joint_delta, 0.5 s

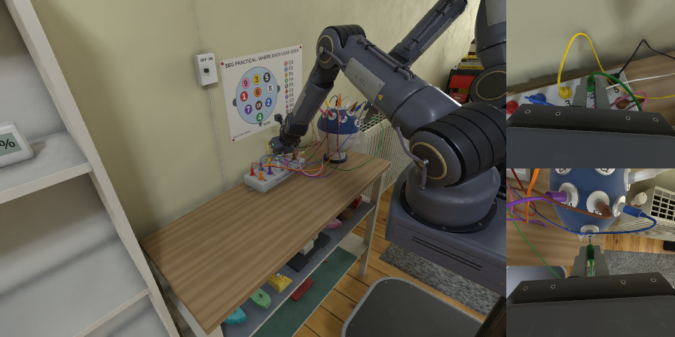R joints 16 23 27 131 -86 45 -114, 410 -232 213, 38 -23 -90, 15 -94 30, 11. L joints -27 74 -22 77 -23 -6 24, 671 -7 83, 63 -23 -74, -34 -94 0, 10. Torso joints 554. Base. Camera -1 703 577, 66 -56 -50, -68 -73 -9

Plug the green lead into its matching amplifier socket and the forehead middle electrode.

R499519493483489501501490 L501500501499500501500490
